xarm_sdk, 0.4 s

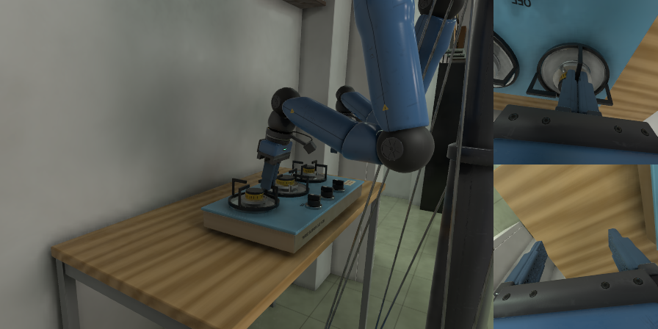R 461 -409 152, 0 0 -100, 6 100 0, 94. L 322 206 142, 20 4 -98, -21 98 0, 5. Base. Camera -281 885 394, 69 -69 -22, -70 -71 2
right.set_servo_cartesian([460.6, -409.3, 152.1, 179.9, 0.1, 176.8])
right.set_gripper_position(846)
left.set_servo_cartesian([321.6, 205.7, 141.9, -179.9, 11.9, -167.8])
left.set_gripper_position(49)
base.move(0.0, 0.0, 0.0)

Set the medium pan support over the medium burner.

right.set_servo_cartesian([460.7, -409.6, 152.2, 179.9, 0.1, 176.8])
left.set_servo_cartesian([322.1, 205.3, 131.4, -179.9, 11.9, -167.8])
left.set_gripper_position(158)
